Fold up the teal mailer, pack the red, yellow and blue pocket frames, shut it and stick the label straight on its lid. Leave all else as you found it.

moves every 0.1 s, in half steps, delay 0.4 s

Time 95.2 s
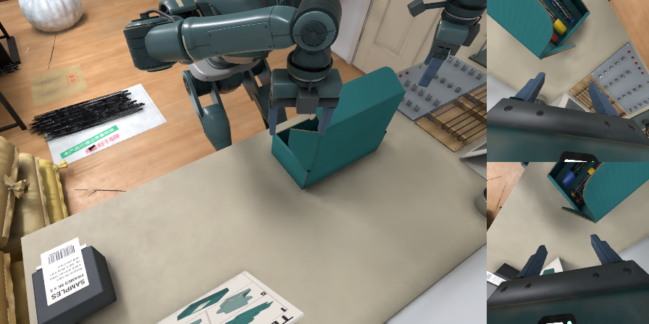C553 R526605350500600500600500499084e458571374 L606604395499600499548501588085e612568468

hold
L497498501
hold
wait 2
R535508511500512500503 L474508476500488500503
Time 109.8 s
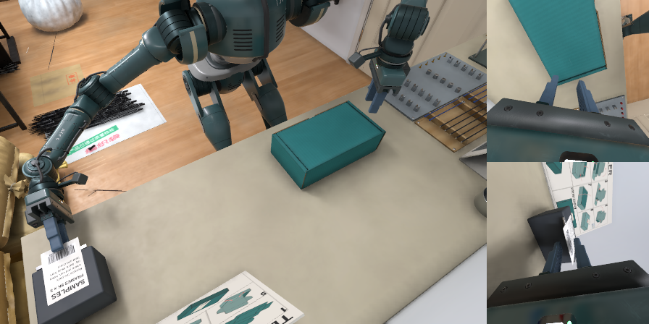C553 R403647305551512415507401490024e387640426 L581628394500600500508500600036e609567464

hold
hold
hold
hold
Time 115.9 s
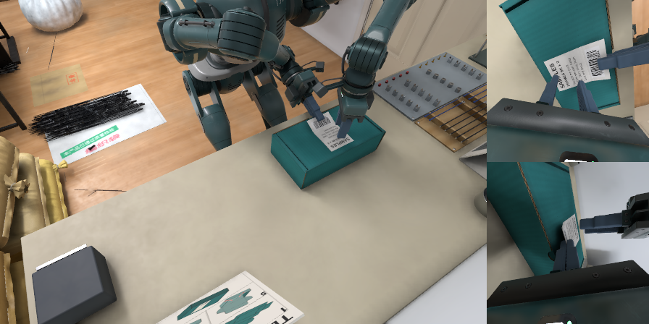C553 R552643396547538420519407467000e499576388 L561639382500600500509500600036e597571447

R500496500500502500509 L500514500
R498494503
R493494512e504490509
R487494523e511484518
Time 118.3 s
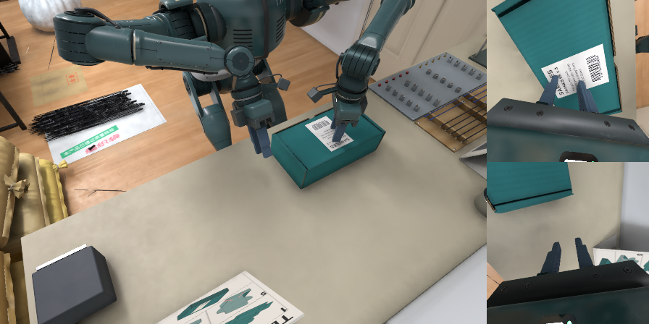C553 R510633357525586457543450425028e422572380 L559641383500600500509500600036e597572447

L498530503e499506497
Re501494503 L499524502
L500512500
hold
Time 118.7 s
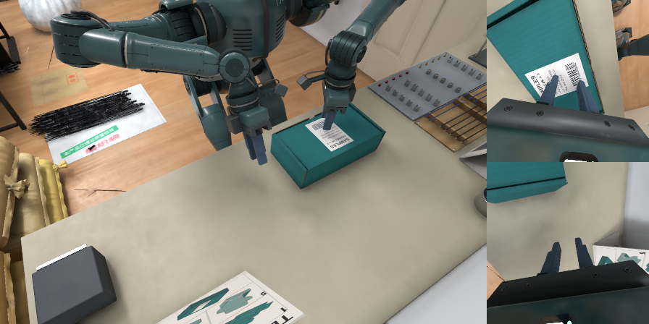C553 R508633353523588459544453423028e421573381 L554641392500600500509500600036e599569450

hold
hold
hold
L502494501
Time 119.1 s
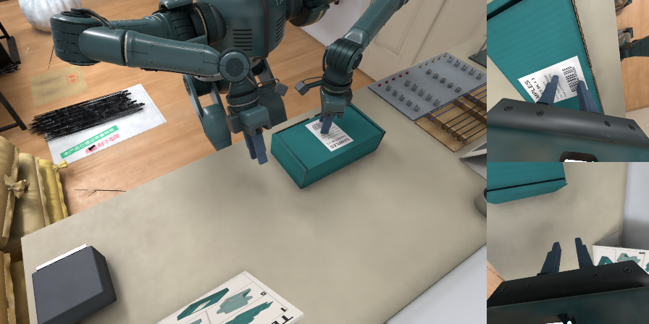C553 R508632353524588459544453423028e421572381 L554645392500600499509501600036e599570449

L504478500500500500500
L511446504500502500500
L523426513500506500504
L550438530500514500500
L572458543500520500507
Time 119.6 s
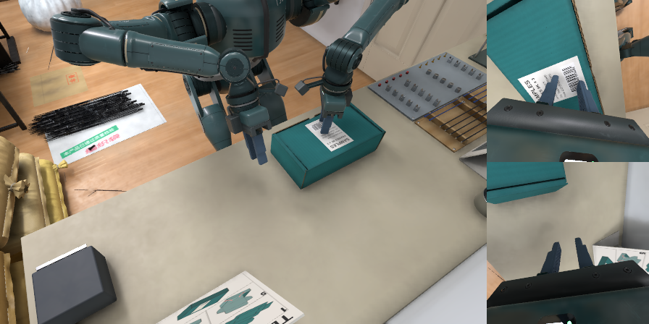C553 R508633353524588459544453423028e421572381 L554645392500600500509500600036e599570449

L583472549500522500500e552500571
L584476550502524501503e548504573
L583478549502524501500e545510571
L581480548501522498500e540514571
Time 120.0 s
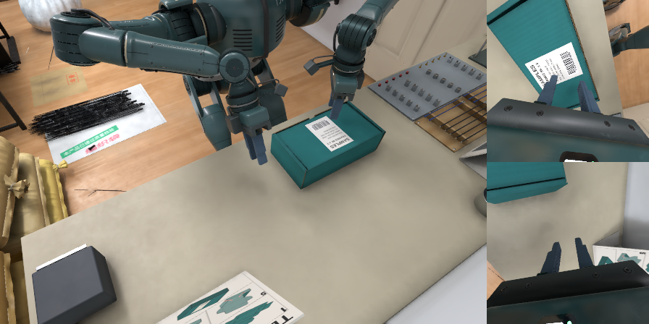C553 R508633353524588459544453423028e421572381 L560632396500600499515501599040e603565457

L570482542501520498500e528512560
L555486533503516499500
L531492518
L509496505500502500503
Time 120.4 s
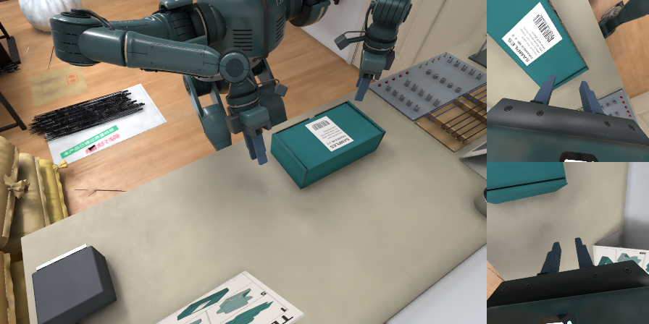C553 R508633353524588459544453423028e421572381 L578626407499600499532501595048e614567473

hold
hold
hold
hold
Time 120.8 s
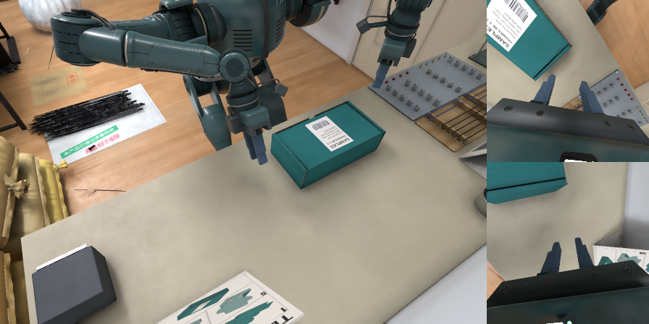C553 R508633353524588459544453423028e421573381 L590623414500600500543500590048e619569484

hold
hold
hold
hold
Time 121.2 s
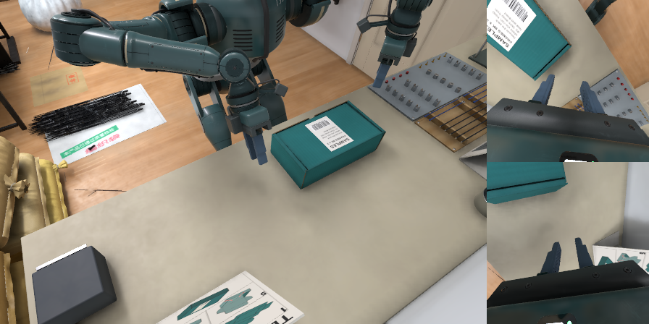C553 R508633353524588459544453423028e421573381 L590623414500600499543501590051e619569484

hold
hold
hold
hold
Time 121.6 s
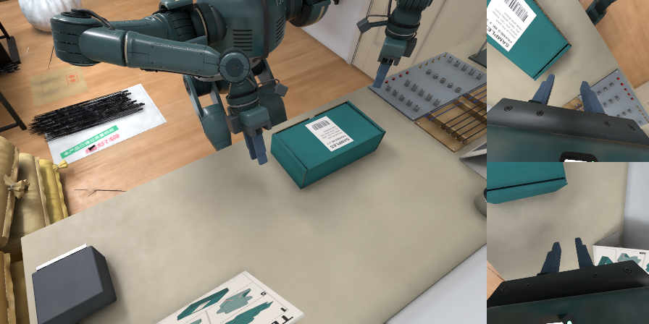C553 R508633353524588459544453423028e421573381 L590623414500600500543501590051e619569484

done
